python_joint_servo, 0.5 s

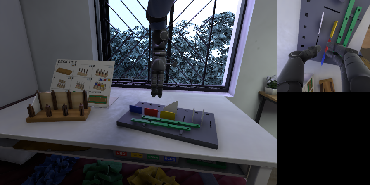R joints 108 46 -127 85 -69 15 -63, 831 -466 141, -4 0 -100, -98 -18 4, 15, tips 0 -19 177, 15 18 179, -15 18 178. Torso joints 728. Base. Camera 147 -626 367, 89 34 -31, 36 -93 1
arm.servo_j([1.878, 0.802, -2.222, 1.480, -1.199, 0.265, -1.103])
arm.gripper.move(0.015)
arm.move_thumb(0.000, -0.019, 0.177)
arm.move_index(0.015, 0.018, 0.179)
arm.move_middle(-0.015, 0.018, 0.178)
torso.move(0.728)
base.move(0.000, 0.000, 0.000)

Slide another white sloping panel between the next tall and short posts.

arm.servo_j([1.833, 0.816, -2.221, 1.337, -1.190, 0.280, -1.032])
arm.gripper.move(0.016)
arm.move_thumb(0.000, -0.020, 0.177)
arm.move_index(0.015, 0.019, 0.179)
